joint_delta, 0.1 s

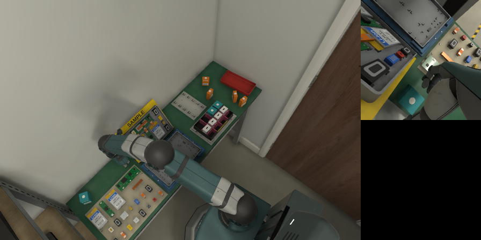R joints -7 58 74 49 -167, 686 50 882, 60 -7 -80, -79 9 -60, 51, tips 15 0 125, 23 65 96, 5 67 101. Torso joints 689. Base. Camera 95 240 2134, 31 -38 -87, -82 -57 -5

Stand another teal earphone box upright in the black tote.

R500500500500500496t500503500i500500499m500500500
